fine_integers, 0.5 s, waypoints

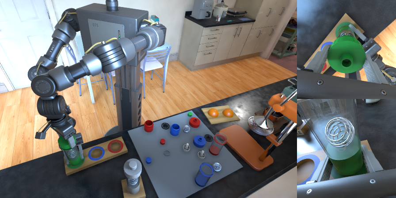R 629 56 40, 66 67 -35, 71 -70 0, 56. L 627 55 195, -1 0 -100, -27 -96 1, 68. Base. Camera 945 514 835, -73 -22 -65, -34 94 5
62858,5592,4022,-20947,-8788,-14534,5559,62716,5481,19515,31081,-4252,-82,6781,0,0,0

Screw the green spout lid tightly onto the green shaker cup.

62869,5580,4014,-20926,-8814,-14562,4578,62748,5487,19358,24739,-19343,-106,6194,3,0,-1
